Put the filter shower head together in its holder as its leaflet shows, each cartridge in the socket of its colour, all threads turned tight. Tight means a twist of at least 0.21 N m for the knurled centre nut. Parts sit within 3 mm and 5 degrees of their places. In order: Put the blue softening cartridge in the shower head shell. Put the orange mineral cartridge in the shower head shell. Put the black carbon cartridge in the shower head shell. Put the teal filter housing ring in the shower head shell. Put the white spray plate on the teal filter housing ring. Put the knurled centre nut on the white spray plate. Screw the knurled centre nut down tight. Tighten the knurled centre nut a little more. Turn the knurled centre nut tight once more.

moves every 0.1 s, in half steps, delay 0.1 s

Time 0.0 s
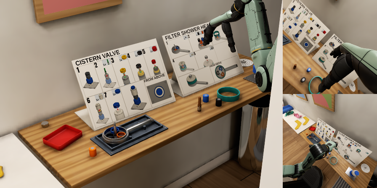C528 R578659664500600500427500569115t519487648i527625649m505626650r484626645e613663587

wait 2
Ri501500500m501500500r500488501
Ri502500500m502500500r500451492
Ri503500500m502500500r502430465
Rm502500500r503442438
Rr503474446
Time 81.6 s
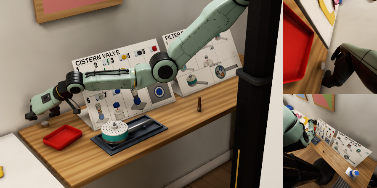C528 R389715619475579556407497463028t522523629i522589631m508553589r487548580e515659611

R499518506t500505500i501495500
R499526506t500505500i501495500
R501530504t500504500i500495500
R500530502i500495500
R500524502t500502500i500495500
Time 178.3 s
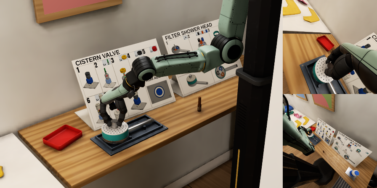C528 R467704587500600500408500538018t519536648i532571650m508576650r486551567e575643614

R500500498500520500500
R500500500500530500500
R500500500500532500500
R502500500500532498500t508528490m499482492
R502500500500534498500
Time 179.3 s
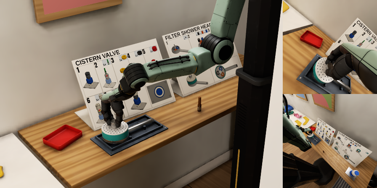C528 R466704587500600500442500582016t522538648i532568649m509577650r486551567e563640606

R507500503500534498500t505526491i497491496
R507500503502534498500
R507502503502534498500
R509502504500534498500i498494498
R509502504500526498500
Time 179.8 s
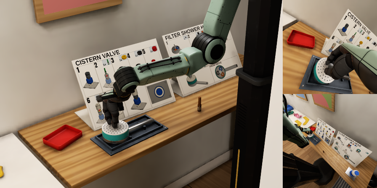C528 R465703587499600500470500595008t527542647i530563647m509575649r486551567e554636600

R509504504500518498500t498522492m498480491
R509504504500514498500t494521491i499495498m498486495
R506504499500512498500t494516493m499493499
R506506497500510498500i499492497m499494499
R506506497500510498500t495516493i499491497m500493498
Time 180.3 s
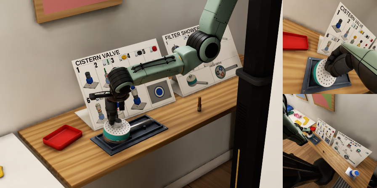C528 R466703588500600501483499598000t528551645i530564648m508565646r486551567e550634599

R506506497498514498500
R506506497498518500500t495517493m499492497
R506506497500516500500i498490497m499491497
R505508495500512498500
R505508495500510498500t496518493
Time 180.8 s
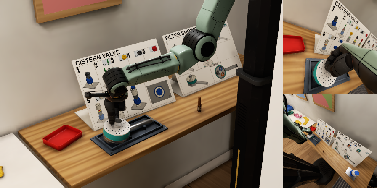C528 R466703588499600501496499600000t527551645i530564648m508566647r486551567e546632597

R505508495500506498500t496518492i498489496m499490496
hold
R507508495498500498500t496519492
hold
Rm499489496
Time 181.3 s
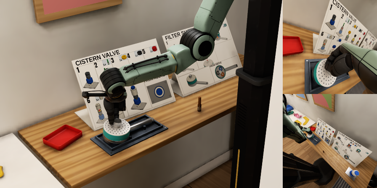C528 R466702588499600501500499600000t527551646i530564649m508566647r486551567e545632597

R500500498500500500500i497488495
hold
Rt497520491
Ri498487495m499491496
R500500500500500500500
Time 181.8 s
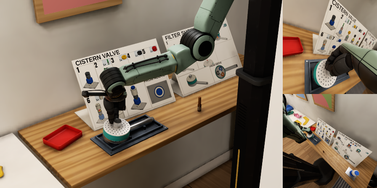C528 R466702588499600501501499600000t526552646i530565649m508563647r486551567e545632597

hold
Ri498486495
Ri498487495
Rt497518491m499492496
Rt497515492i497490496m500494497r500500501
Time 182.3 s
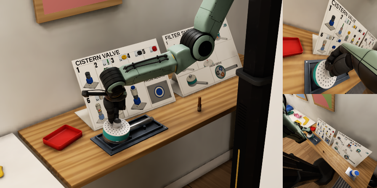C528 R465702589499600502501498600000t525553646i531564650m507561647r486551567e545632597

Rt495500497i499501499m500505500r500499505
Rt494481502i501514501m500512501r500500508
Rt494473503i502519501m501519502r500498510
Rt495472504i501519502m501518503r500498508
Rt495478503i500513501
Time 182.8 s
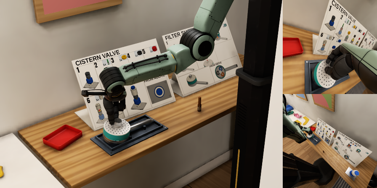C528 R465702588499600501501499600031t521531648i532582650m508579649r487549578e545632597

Rt496488501i499504500
Rt499500500i499499499
Rt501506500
Ri500498500
Rt501504500
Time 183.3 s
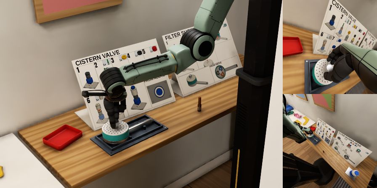C528 R466702588499600501501499600039t519526649i531585650m509583650r487549580e545632597

Rt501502500
Rt501502500i500499500
R502502498500498500500t501502500i500497500m500498500
R505508495500496498500
R507510495498488498500t501507499i499495499m499495499r500500498
R506506497498474498500t500502500i500499500m500499500r500499500
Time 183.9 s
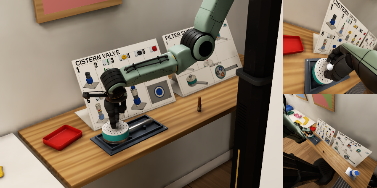C528 R466703587500600500496500600031t520531648i531581650m508581650r487549580e547632597

R502502500500458500500r500499500
R502500502500444500500r500500501
R502500502500432500500i500501500m500501500
R502502502500426502500
R500502502498430502500
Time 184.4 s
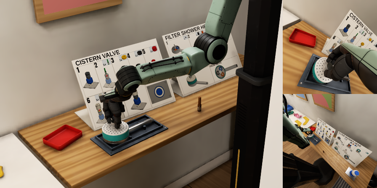C528 R467704587501600501443500582031t520531648i531581650m508581650r487548580e562640605

R500500502498444502500
R500500500500464502500
R500502500500484502500
hold
R500500500
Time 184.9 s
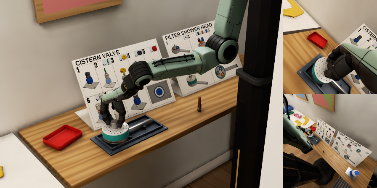C528 R467704587500600501421499562031t520531648i531581650m508581650r487548580e570642610

hold
Rt500503500i500496500m500497500
R500500500500502498500t500504500i500494500m500495500
R500500500500504498500t500504500i500494500m500495500
R500500500500504500500t500499500i500494500m500495500
R500500500500506500500i500499500m500495500
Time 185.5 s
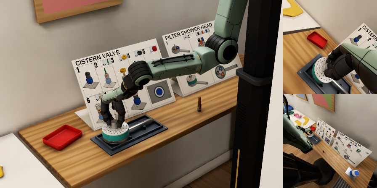C528 R467704587500600500423500563024t520533649i531576650m508577650r487548580e570642610

R500500500500510500500t500504499i499497499m500498499
R500500500500516500500t501517496i498492497m499495497r500500497
R502500500500524500500t503526492i498488496m499490495r500500496
R500500500500530500500t503525492i498487496
R500500500500532500500t505526492i498486496m500489496r500500496
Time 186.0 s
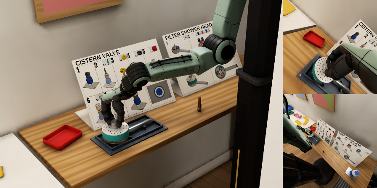C528 R467704587500600500434500575020t518535648i531574650m508575649r487548577e565641607

R500500500500534500500t506528491i497485495m499487495
R502500500500534500500t508528491m499486494r500500497
R502500500500532498500r500501497
R502500502500532498500t511528491r500501497
R502500502500532498500
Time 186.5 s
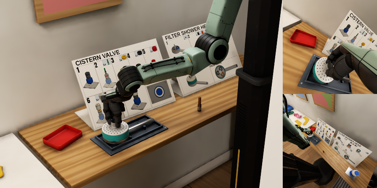C528 R466704587500600500460500592019t515536648i531572650m508576650r487549572e557637602

R504500501502528498500m499484493r500501497
R507500503500522498500
R507500503500516498500i498490496r500501498
R507502503500512498500
R507502503500510500500t509528490i499492497m499483493r500501499
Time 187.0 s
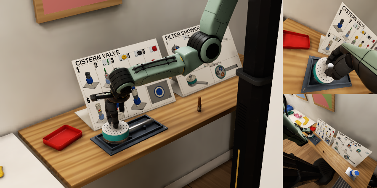C528 R466704587500600500479500598018t516536648i530569649m508577650r487550568e551635599

hold
R507502503500504498500
hold
Rt511528490m498482492
hold
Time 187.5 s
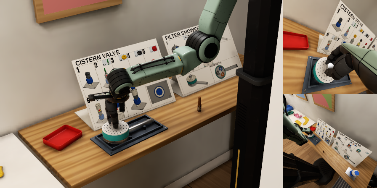C528 R466704587500600500482500598018t517537648i531569649m509577650r487551567e551634599

R502498500500500500500
hold
hold
hold
R500500500500500500500
hold
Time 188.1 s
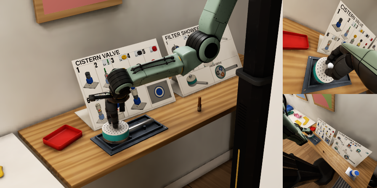C528 R466704587500600501481499598018t517537648i531570649m508578650r487551567e551635599

R502498500
Rt511527490i497491497
R500500500500500500500
hold
hold
hold
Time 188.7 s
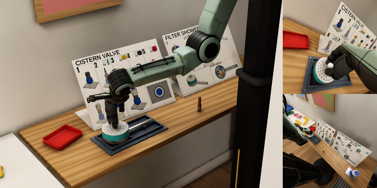C528 R466704587500600501480499598018t519537648i530570649m507578650r487551567e551635599

Rt508523492i498492497m499484493
Rt503510498i499497499m500493498
Rt500499500i500501500m501500500
Rm501500500
Rm500500499
Rt501500500i500501500m499500500
Rt501498500i500502500m499502500
Rt501494500i500508500m500506500r500499502
Rt500493500i500511500m500507499r500499506
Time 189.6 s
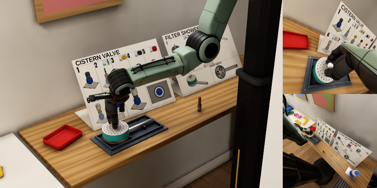C528 R466704587500600501481499598027t520533648i531576650m508582650r487551568e551635599

Rt500496500m500503499r500497508
Ri500504500m500499500r500498508
Ri499500500m500497500r500499506
Ri500499500
Rr500500502
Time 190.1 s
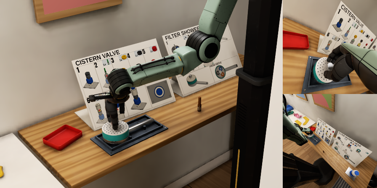C528 R466704587500600501481499598036t519529648i531583650m508584650r487548579e551635599

hold
R500498500t500498500i500502500m501502500
R502482502500504500500t500495500i500506500m501505500
R505460503t500492500i500509500m500509500
R511438504498498502500t500490500i500510500m500510500
R519424505497492509500t500489500i500510500m500511500
R528430507498486513500t500491500i500508500m500508500
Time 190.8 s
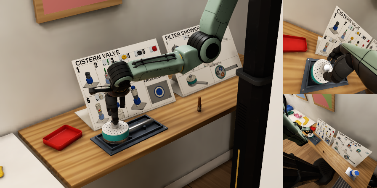C528 R467693587498600500481500598056t519519648i531594650m508594650r487548579e556637601

R536442510499480516500m500505500
R543450511500476520500
R547454512502474522500i500501500
R549460514502472520500
R547466514501472518500
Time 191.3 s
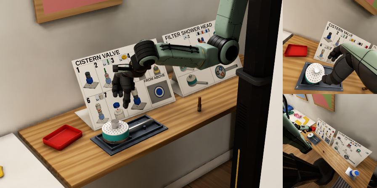C528 R478677590480598497461495592069t519512648i531600650m508600650r487548579e578643613

R543470513501476516500
R536474510501480514500
R530480507500482512500
R523486506499486508500
R515490503501492506500
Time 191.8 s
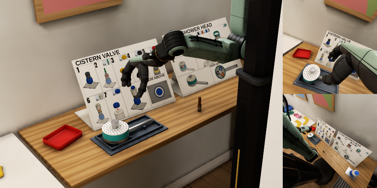C528 R488670593468595492444488582070t519512648i531600650m508600650r487548579e594643624

R507496503500496502500
hold
R500502500500500500500
hold
R500500500
